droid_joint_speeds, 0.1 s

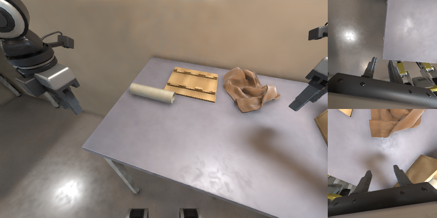R joints 82 78 -65 114 95 -106 12, 362 -362 151, 0 0 -100, 42 -91 0, 62. L joints 101 64 -90 122 99 -96 32, 361 245 132, 0 0 -100, -45 -89 0, 33. Torso joints 377. Base. Head 0 49. Camera 118 0 398, 66 0 -75, 0 -100 0

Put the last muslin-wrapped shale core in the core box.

[0.01, -0.62, -0.03, -0.08, -0.12, -0.07, 0.11, 0.44, 0.00, 0.00, 0.00, -0.01, 0.00, 0.00, 0.00, 0.70, 0.000, 0.000, 0.000, 0.00, 0.00, 0.00]
